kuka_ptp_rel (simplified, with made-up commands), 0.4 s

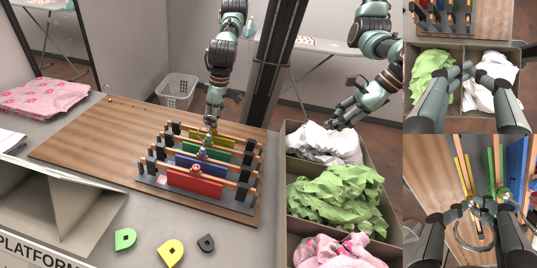R joints 37 -7 49 -6 -86 16, 598 -166 963, 0 0 -100, 98 -19 0, 2, tips 0 -10 144, 12 12 146, -12 7 145. L joints 32 5 68 30 -100 3, 587 181 1046, 1 -42 -91, -100 0 -1, 0, tips 0 6 144, 12 -3 146, -12 -3 146. Torso joints 937. Base. Camera 1177 -65 1397, -74 -18 -64, -29 95 6

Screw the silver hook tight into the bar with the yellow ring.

R: PTP_REL {A1 0.27, A2 -0.16, A3 -0.51, A4 0.03, A5 0.35, A6 48.91}
R: GRIP(0.0)
L: PTP_REL {A1 -0.04, A2 0.00, A3 0.09, A4 0.00, A5 -0.03, A6 0.02}
